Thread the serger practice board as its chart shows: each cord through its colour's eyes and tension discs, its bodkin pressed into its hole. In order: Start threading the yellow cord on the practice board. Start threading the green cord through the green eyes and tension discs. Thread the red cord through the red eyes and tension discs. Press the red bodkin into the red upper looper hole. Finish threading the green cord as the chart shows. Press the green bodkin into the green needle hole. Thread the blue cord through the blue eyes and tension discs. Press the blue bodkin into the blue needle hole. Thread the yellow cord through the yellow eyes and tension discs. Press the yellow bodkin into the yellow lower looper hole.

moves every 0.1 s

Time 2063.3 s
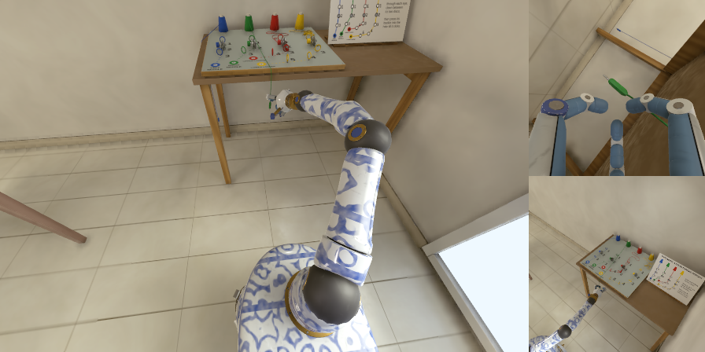C551 R514625458463547580480412543028t500478633i519511632m481511633e559576332 E494551

hold
R500500499
hold
R501500499
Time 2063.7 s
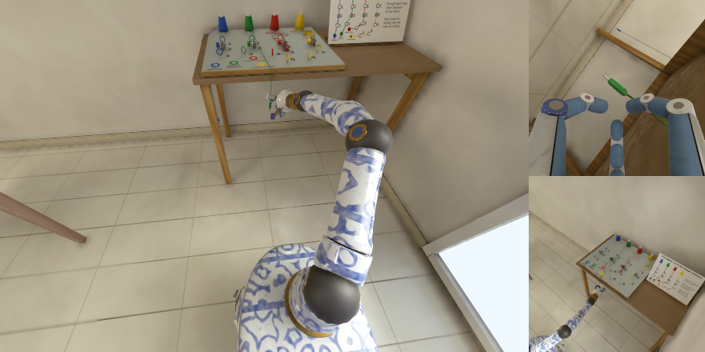C551 R514625458463547580480412543028t500478633i519511632m481511633e559576332 E494551

hold
hold
R500500499
hold
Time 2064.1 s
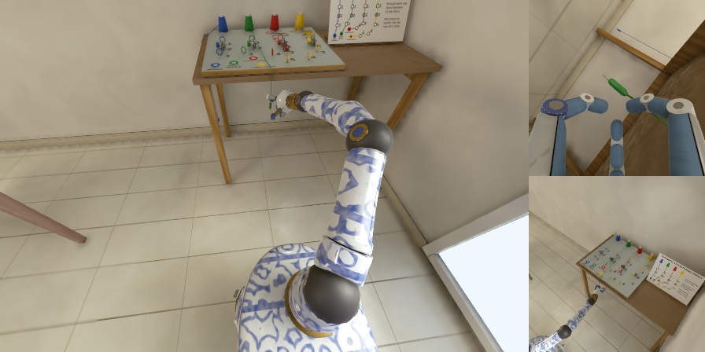C551 R514625458463547580480412543028t500478633i519511632m481511633e559576332 E494551

R500499499
R500500499
R501500499
R501500499
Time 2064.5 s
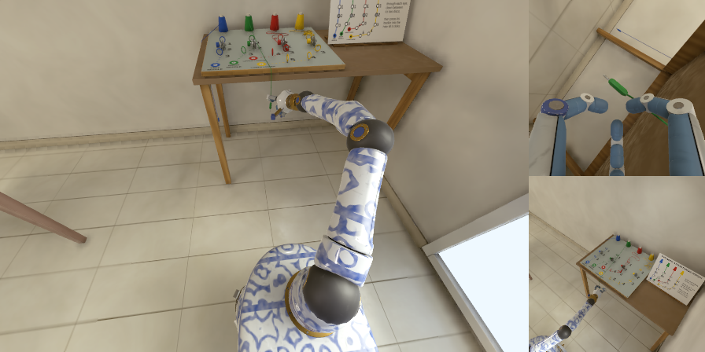C551 R514625457463547580480412543028t500478633i519511632m481511633e560575332 E494551

R500499499
R500499499
hold
R501500499
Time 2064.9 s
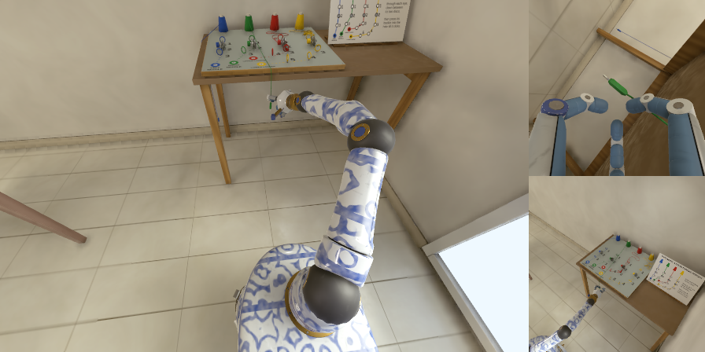C551 R514625457463547580480412543028t500478633i519511632m481511633e560575331 E494551

hold
R500499499
R500499499
R501500499
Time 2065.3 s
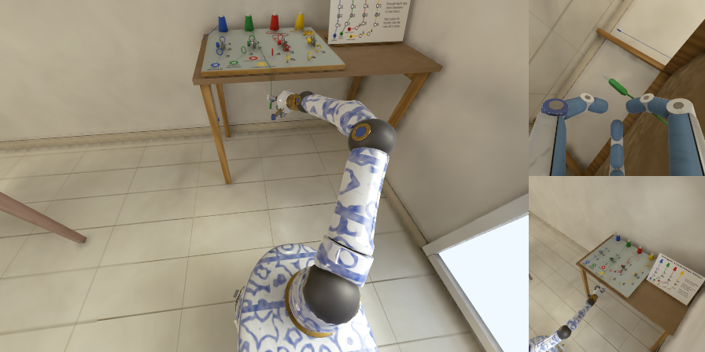C551 R515625456463547580480412543028t500478633i519511632m481511633e560575331 E494551

hold
R500500499
hold
R501500499
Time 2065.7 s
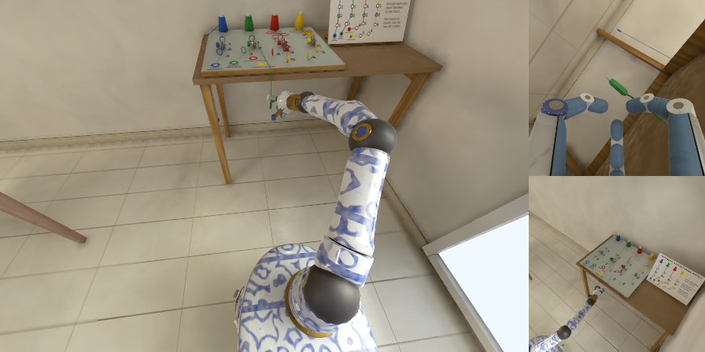C551 R515625456463547580480412543028t500478633i519511632m481511633e560574331 E494551

R501500499
R500499499
R500499499
R501500499
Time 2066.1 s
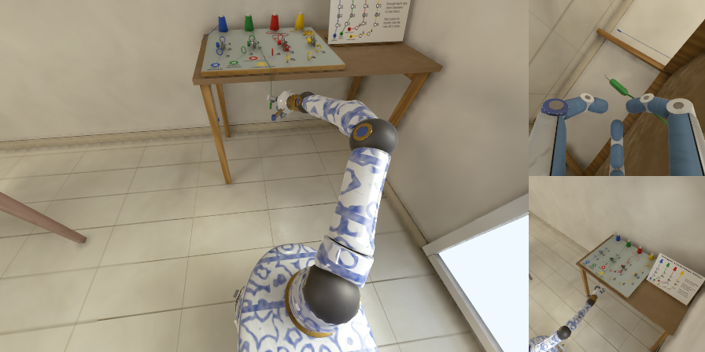C551 R515625456463547580480412543028t500478633i519511632m481511633e561574330 E494551

R501500499
hold
hold
hold
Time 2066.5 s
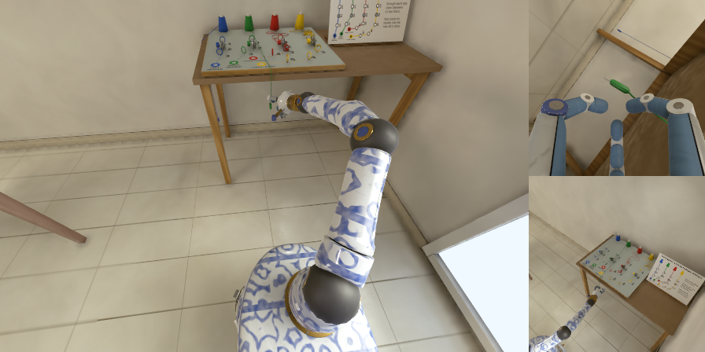C551 R515625455463547580480412543028t500478633i519511632m481511633e561574330 E494551

hold
hold
hold
R497504498
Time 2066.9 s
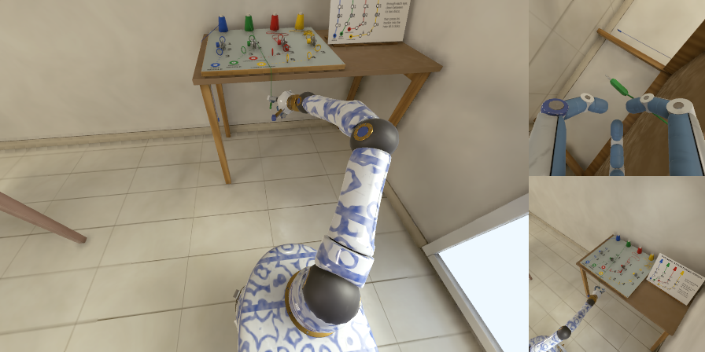C551 R515625455463547580480412543028t500478633i519511632m481511633e561574330 E494551

R495508497
R494509497
R494509497
R494509496
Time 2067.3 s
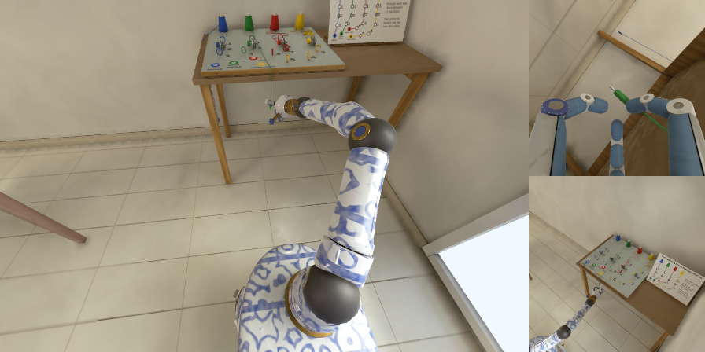C551 R512629454463547580480412543028t500478633i519511632m481511633e560574331 E494551

R494510496
R493509497
R494509497
R497505498
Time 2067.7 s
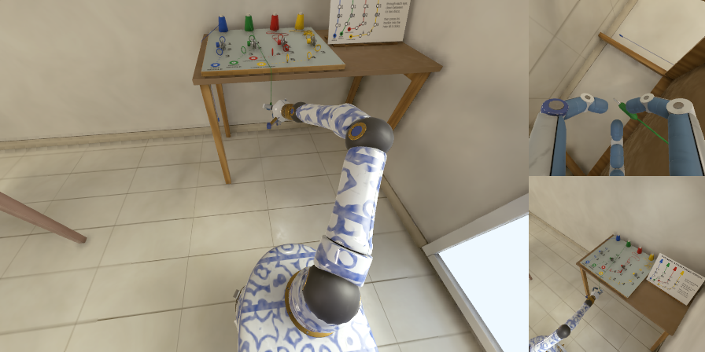C551 R510633453463547580480412543028t500478633i519511632m481511633e558574331 E494551

hold
hold
hold
hold
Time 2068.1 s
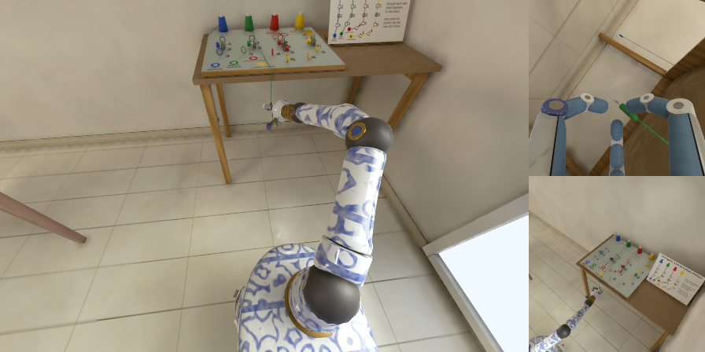C551 R510633453463547580480412543028t500478633i519511632m481511633e558574331 E494551

hold
hold
hold
hold
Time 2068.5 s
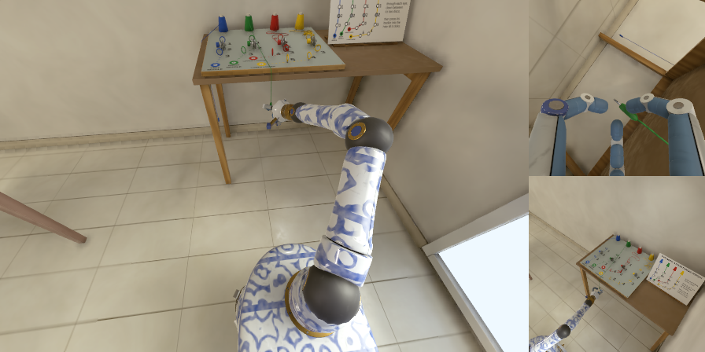C551 R510633453463547580480412543028t500478633i519511632m481511633e558574331 E494551

hold
hold
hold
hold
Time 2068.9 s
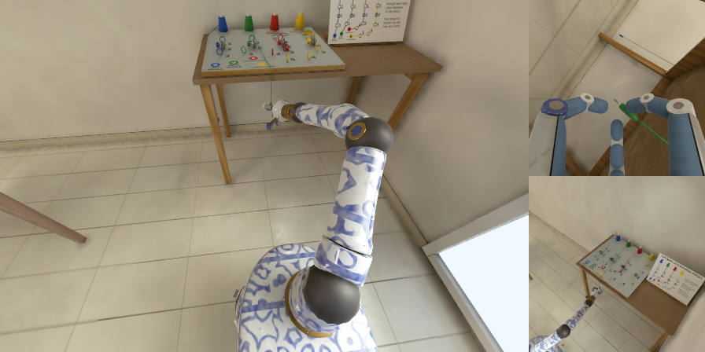C551 R510633453463547580480412543028t500478633i519511632m481511633e558574331 E494551

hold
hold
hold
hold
